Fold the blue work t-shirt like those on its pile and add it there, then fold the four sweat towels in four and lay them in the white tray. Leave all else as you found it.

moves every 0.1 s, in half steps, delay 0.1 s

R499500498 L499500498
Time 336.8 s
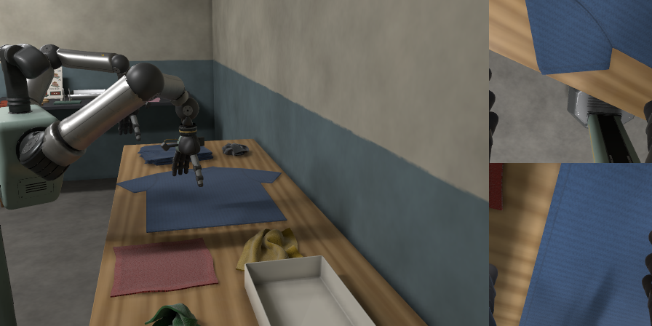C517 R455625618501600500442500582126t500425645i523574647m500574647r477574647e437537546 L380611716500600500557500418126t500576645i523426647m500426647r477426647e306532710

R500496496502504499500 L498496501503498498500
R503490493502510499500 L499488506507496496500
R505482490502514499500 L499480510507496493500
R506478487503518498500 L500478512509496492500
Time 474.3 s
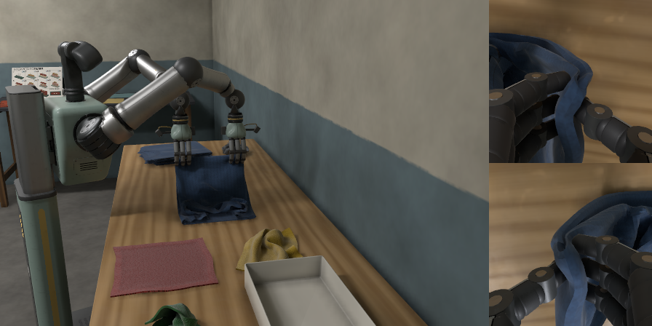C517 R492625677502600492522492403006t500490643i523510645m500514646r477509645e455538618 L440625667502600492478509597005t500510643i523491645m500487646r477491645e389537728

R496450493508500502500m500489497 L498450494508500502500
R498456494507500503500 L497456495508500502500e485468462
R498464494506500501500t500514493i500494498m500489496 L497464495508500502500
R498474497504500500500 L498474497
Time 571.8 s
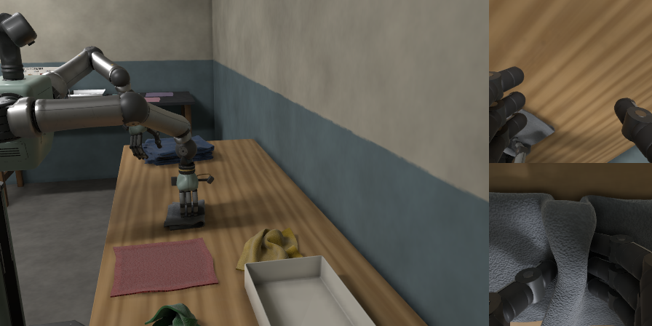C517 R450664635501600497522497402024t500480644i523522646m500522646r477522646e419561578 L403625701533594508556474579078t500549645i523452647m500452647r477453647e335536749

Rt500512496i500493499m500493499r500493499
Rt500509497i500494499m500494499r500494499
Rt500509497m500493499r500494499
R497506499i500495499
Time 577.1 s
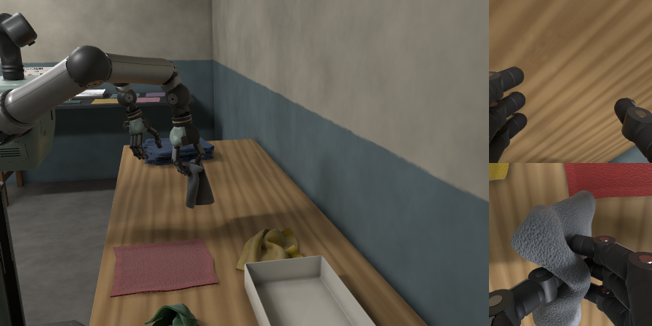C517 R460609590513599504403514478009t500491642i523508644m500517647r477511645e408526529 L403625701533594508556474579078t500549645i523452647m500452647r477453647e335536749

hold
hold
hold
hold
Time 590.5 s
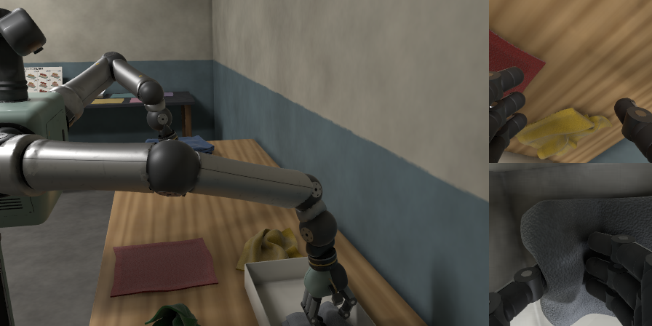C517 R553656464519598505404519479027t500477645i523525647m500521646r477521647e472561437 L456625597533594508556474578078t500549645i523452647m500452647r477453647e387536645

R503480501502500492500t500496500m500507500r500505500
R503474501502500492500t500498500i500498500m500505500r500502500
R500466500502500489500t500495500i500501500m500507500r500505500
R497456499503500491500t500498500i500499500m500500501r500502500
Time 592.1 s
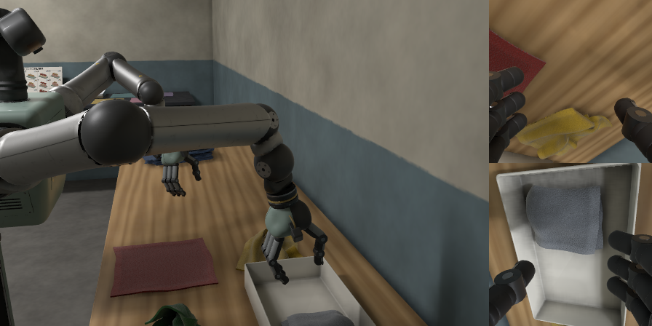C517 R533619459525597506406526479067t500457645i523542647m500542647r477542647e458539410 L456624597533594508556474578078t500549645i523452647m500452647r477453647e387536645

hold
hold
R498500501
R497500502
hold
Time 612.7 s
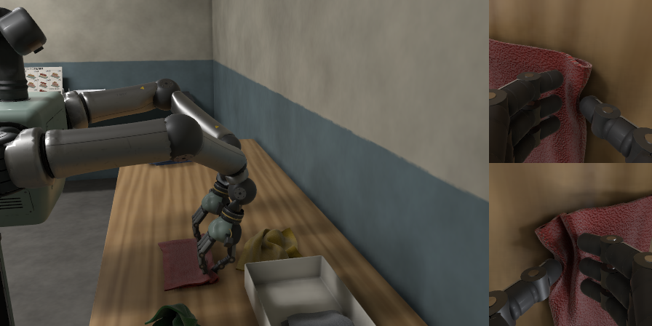C517 R480660529463593492409462481015t500483645i523516647m500516647r477516647e469558479 L470660575463593492590538520015t500518645i523484647m500485647r477484647e438554608

R506472501t500499500i500501500m500501500r500501500 L504472500t500501500i500499500m500499500r500499500
R503460501t500496500i500504500m500505500r500504500 L502462499t500504500i500497500m500496500r500496500e497470495
R497454499500498500500t500498500i500502500m500502500r500501500 L498454501t500501500i500499500m500499500r500499500
R496462500502492499500t500495500i500505500m500504500r500504500 L494464506501502497500t500505500i500496500m500495500r500496500
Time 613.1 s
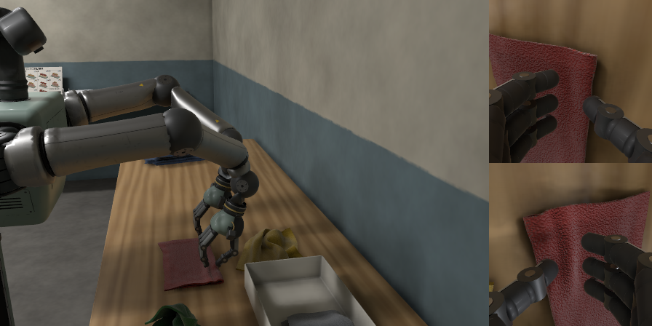C517 R482654530463593492409462481021t500480645i523519647m500519647r477519647e469554479 L472654575463593491590538520021t500520645i523481647m500481647r477481647e438550608

R493476504505486497500t500493500i500507500m500506500r500507500e494470502 L490480514501504494500t500507500i500493500m500493500r500493500
R489478509508478495500t500490500i500510500m500510500r500510500e494470499 L486486523500504493500t500510500i500490500m500490500r500490500
R487474509510470493500t500489500i500511500m500511500r500511500e495470496 L484482530501504490500t500511500i500489500m500489500r500489500
R485472510510466493500t500488500i500511500m500512500r500512500e493468497 L481480534501506490500t500512500i500488500m500488500r500488500
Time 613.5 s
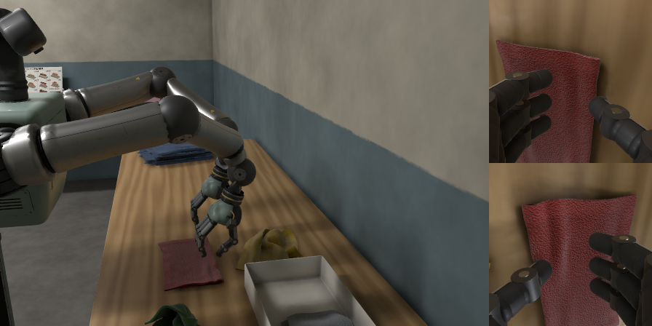C517 R481647531466594492411465470035t500473645i523526647m500525647r477526647e468547478 L470648578466594493592534518035t500527645i523474647m500474647r477474647e434545612

R483472511512466492500t500488500i500511500m500512500r500512500e492466495 L480480532501506490500t500513500i500488500m500488500r500488500
R484476513513468494500t500487500i500512500m500512500r500512500 L480480532502506489500t500513500i500488500m500488500r500488500
R486478511513468494500t500487500i500512500m500512500r500512500 L480480532502508489500t500513500i500488500m500488500r500488500
R484480513510466493500 L482480531501508490500
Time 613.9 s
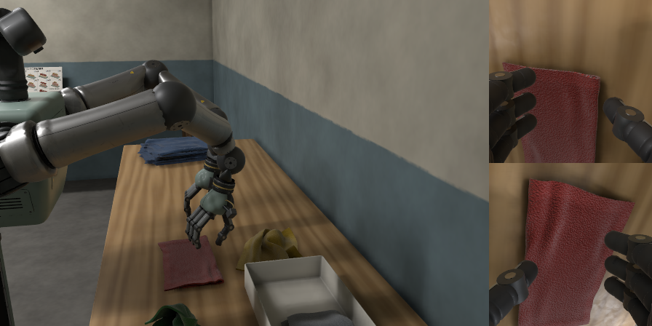C517 R478642533473596492420473446062t500460645i523539647m500540647r477540647e466540477 L467644586474596495595526514062t500540645i523460647m500460647r477460647e426540621

R483482511510466493500 L482480531500506488500
R482486512513468494500 L482480531500506488500
R482490512512468492500 L482480531502506489500
R483494514509466492500 L481480529502506489500
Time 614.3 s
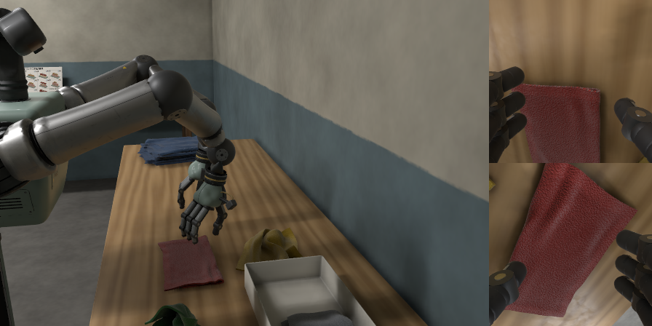C517 R474638536480598494436482425079t500451645i523547647m500547647r477548647e465535475 L463640593483598496598518509079t500549645i523453647m500452647r477453647e417537629

R483498514507466493500 L481480529501506490500
R481500515506466491500 L479480530501506490500
R480500513505466490500 L481480529502506489500
R480500513505468490500 L481482529504504488500
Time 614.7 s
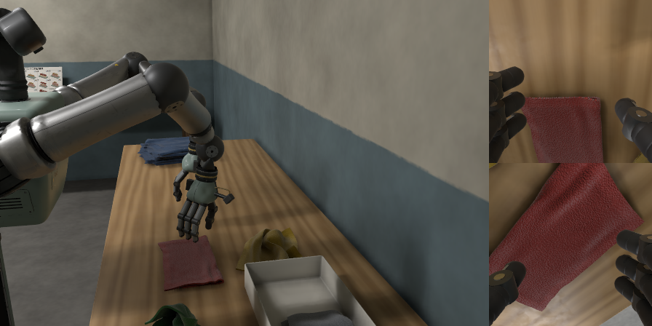C517 R471637540487599495457490410079t500451645i523547647m500548647r477548647e463531477 L459635600491600498599509505079t500549645i523452647m500452647r477452647e407535636

R478498514503468491500 L481482529503504486500
R478500514503466491500 L482480528503506486500
R478500514505466490500 L481480526503506486500
R478500514505466490500 L481482526503504486500
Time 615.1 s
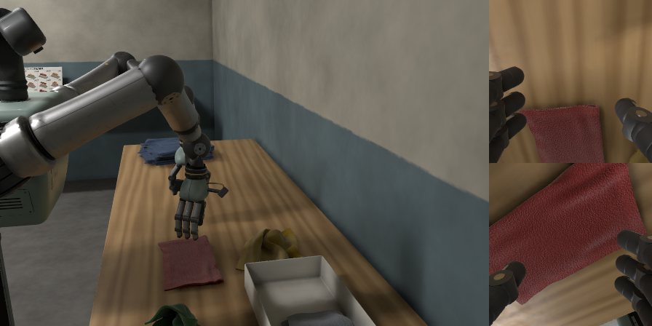C517 R467637543496600496480495402079t500451645i523547647m500548647r477548647e460528480 L456631607501600500600499501079t500549645i523452647m500452647r477452647e395536642

R478500514503466491500 L480482527504504488500e446506520
R477500515503466491500e482482516 L480482527504504488500e445508519
R477498512505468490500e483480514 L482482524503504486500
R482498509505474492500 L484484520502504489500
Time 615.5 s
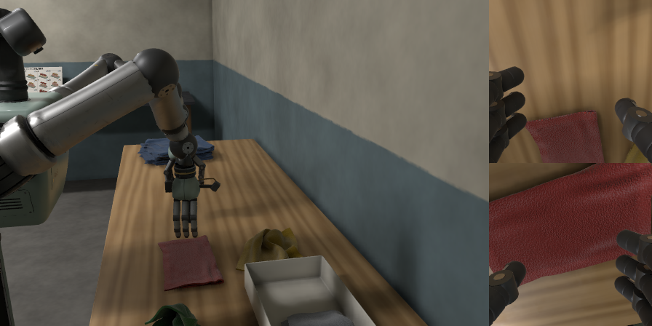C517 R462637547504600499507498400079t500451645i523547647m500548647r477548647e457525484 L452627614511599503599489497079t500549645i523452647m500452647r477452647e383538647

R487500509503482493500 L490488514503504493500
R492502503501490497500 L494494506502502496500
hold
hold
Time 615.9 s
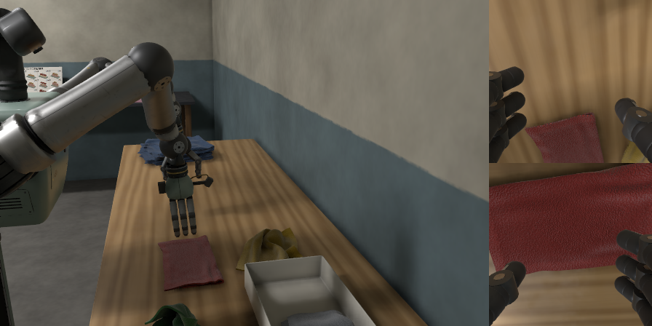C517 R460637549509600501521499402079t500451645i523547647m500548647r477548647e455523486 L450625618517598504598483495079t500549645i523452647m500452647r477452647e375541650

hold
hold
R496506498
R494514499501500502500
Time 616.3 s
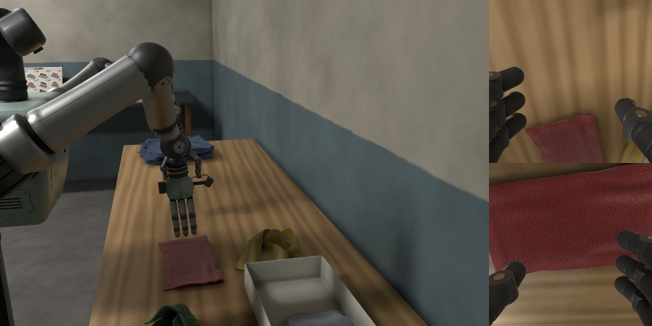C517 R460637549509600501521500402079t500451645i523547647m500548647r477548647e455523486 L450625618517598504598483495079t500549645i523452647m500452647r477452647e375541650

R493524497499500503500
R492530495498500504500
R490538495499500506500
R490544495499500506500
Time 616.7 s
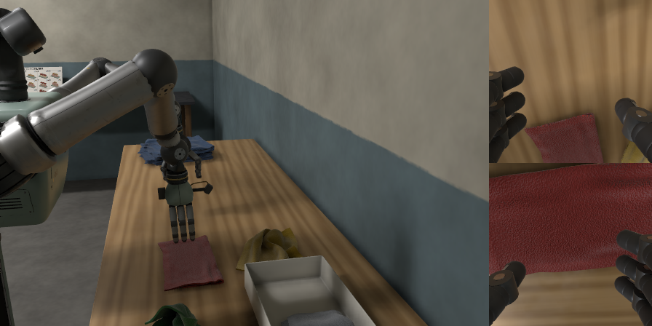C517 R458643549506600500521499402079t500451645i523547647m500548647r477548647e456526487 L450625618517598504598483495079t500549645i523452647m500452647r477452647e375541650

R492546495497500507500
R493548497497500507500e515544512
R493548497e519552504
R495546496499500503500e517548504
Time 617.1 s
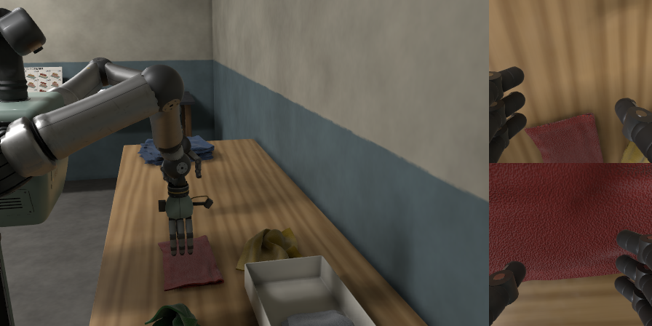C517 R457653548501600499521498402079t500451645i523547647m500548647r477548647e459534489 L450625618517598504598483495079t500549645i523452647m500452647r477452647e375541650

R496540498e514546503
R497532499e515544497
R498526497
R498518497
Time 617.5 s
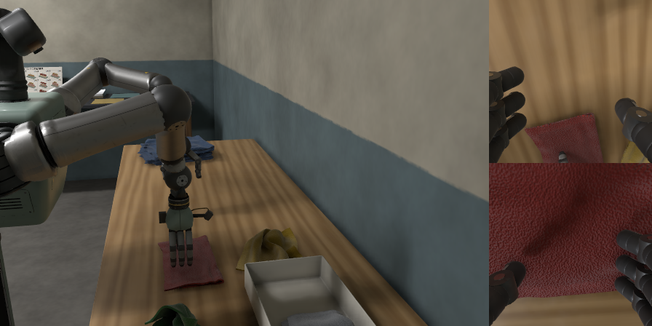C517 R456662548500600498521498402079t500451645i523547647m500548647r477548647e462544490 L450625618517598504598483495079t500549645i523452647m500452647r477452647e375541650

R499510498
hold
hold
R502500499
R507500500
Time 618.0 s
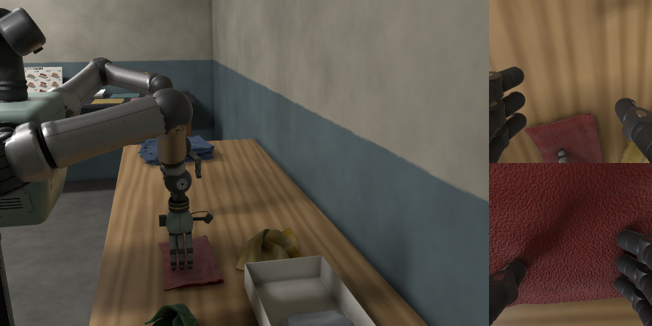C517 R456663548500600498521498402079t500451645i523548647m500548647r477548647e463546490 L450625618517598504598483495079t500549645i523452647m500452647r477452647e375541650

R512500500
R514500500i500501500
R516500499i500501499
R516502499499500498500
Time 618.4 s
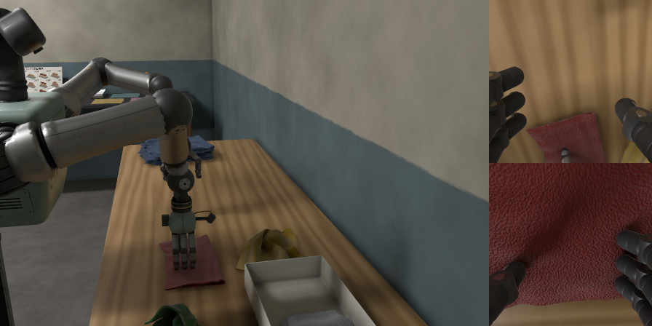C517 R459663548500600498521498402079t500451645i523548647m500548647r477548647e463547490 L450625618517598504598483495079t500549645i523452647m500452647r477452647e375541650

R513502499
R509500499t500499499
R504500500
Ri500500501
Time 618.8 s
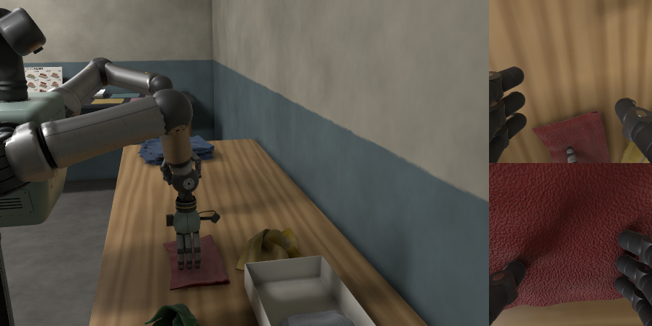C517 R462663549501600498521498402080t500450645i523548646m500548647r477548647e463547490 L450625618517598504598483495079t500549645i523452647m500452647r477452647e375541650

hold
hold
R499496498t500496500i500503500m500504500r500504500
R502490499t500491500i500507500m500507500r500507500
R502486499503502501500t500487500i500510500m500510500r500510500
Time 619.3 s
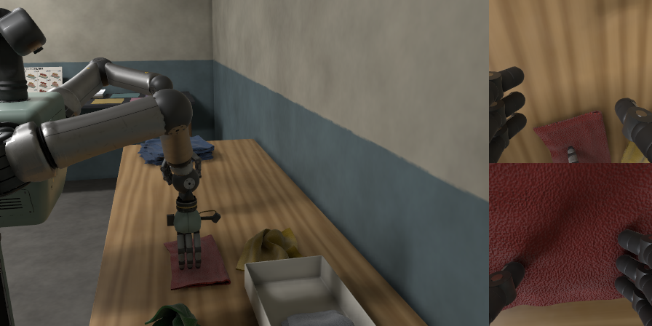C517 R462663549501600498521498402081t500450644i523549647m500549647r477549647e462547490 L450625618517598504598483495079t500549645i523452647m500452647r477452647e375541650

R503482501i500511500m500511500r500511500
R507482500t500489501i500511500m500511500r500511500
R508484502t500491501i500511500m500511500r500511500
R512488504t500493501i500509500m500509500r500509500
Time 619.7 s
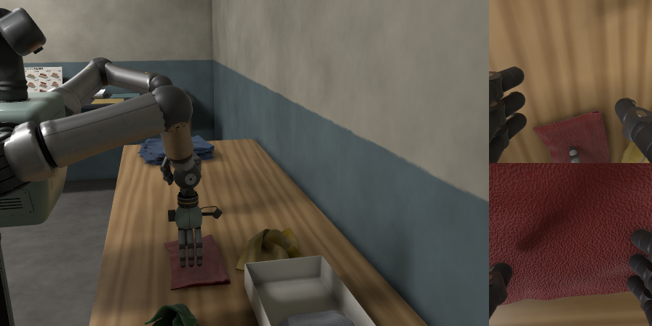C517 R463659549501600499521499402106t500437645i523561647m500561647r477561647e463544489 L450625618517598504598483495079t500549645i523452647m500452647r477452647e375541650

R519492504t500494500
R524496504t500495500
R525498505t500497500
R525498505
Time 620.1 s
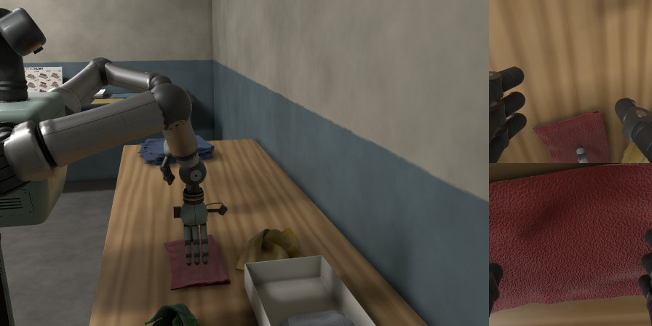C517 R468657550500600499520499402124t500429645i523570647m500570647r477570647e462544489 L450625618517598504598483495079t500549645i523452647m500452647r477452647e375541650

R528498506
R527498504502500499500
R521500503e505512497
R517508501e506520498
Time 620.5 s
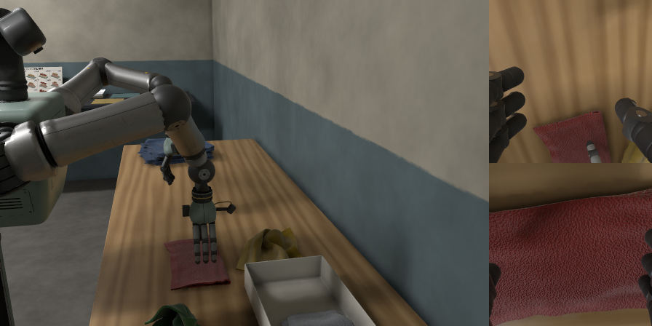C517 R473657552500600499521499402125t500427645i523570647m500570647r477570647e462544490 L450625618517598504598483495079t500549645i523452647m500452647r477452647e375541650

R516516502e506526501
R510518501
R507518500
R504516500
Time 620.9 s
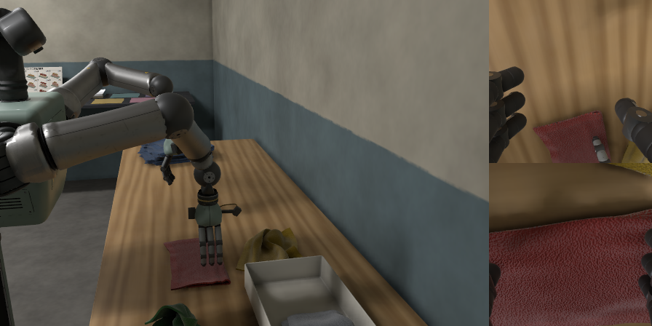C517 R477660553501600499521499402125t500427645i523570647m500570647r477570647e463549490 L450625618517598504598483495079t500549645i523452647m500452647r477452647e375541650

R502512499
hold
hold
hold
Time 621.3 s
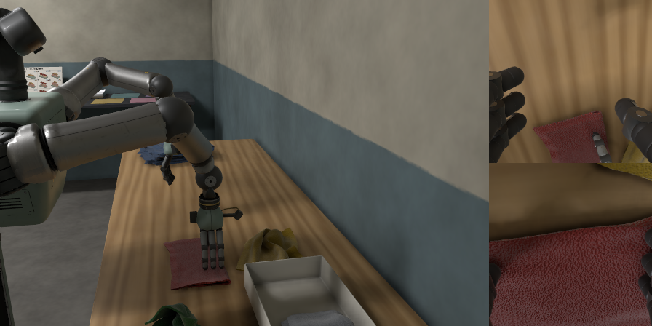C517 R478662553501600499521499402125t500427645i523570647m500570647r477570647e463551491 L450625618517598504598483495079t500549645i523452647m500452647r477452647e375541650

R502500499
R506500498e503512498
R510500501e505520497
R513500501
R514500500501498502500
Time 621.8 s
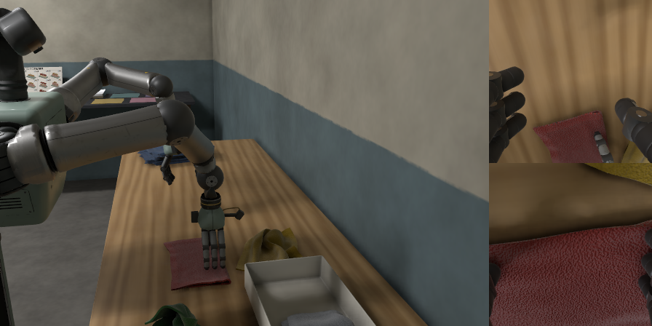C517 R479662553501600499521499402125t500427645i523571647m500570647r477570647e464553491 L450625618517598504598483495079t500549645i523452647m500452647r477452647e375541650

R513500501i500500499
R513500501500500500500
R514500500
R514500500
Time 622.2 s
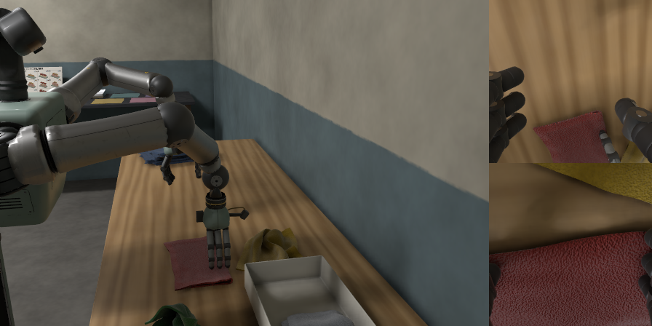C517 R482662554500600499521499402125t500427645i523570647m500570647r477570647e463554491 L450625618517598504598483495079t500549645i523452647m500452647r477452647e375541650

R513500501
R511500502
R507500500e499510503
Re502510499
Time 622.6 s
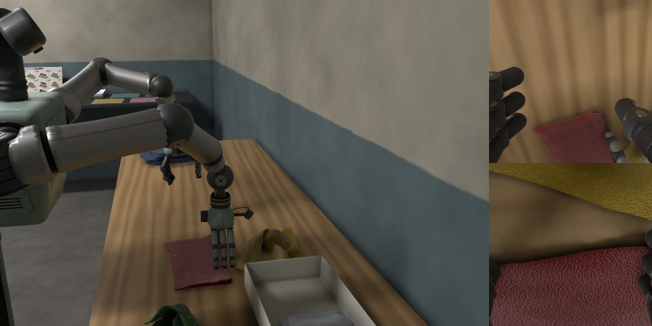C517 R486662555500600499521499402125t500427645i523570646m500570647r477570647e463555493 L450625618517598504598483495079t500549645i523452647m500452647r477452647e375541650

R501500497
hold
hold
R496484498500504500500t500501500i500497501m500499500 L497502492500498500500t500498500i500501500m500501500r500501500
